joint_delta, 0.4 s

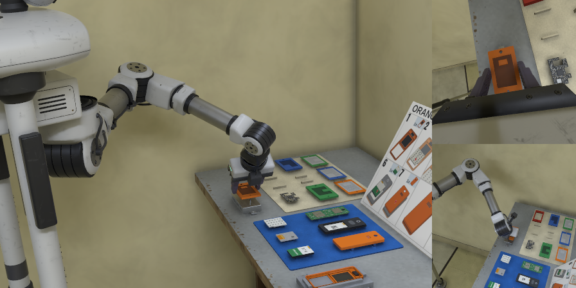R joints -47 102 108 113 111 97 -139, 729 76 55, 19 57 -80, 95 -31 0, 55. Torso joints 637. Base. Camera -154 -1206 703, 50 81 -32, 83 -55 -7

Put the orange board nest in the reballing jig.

R504492510496508496496490 B500500500
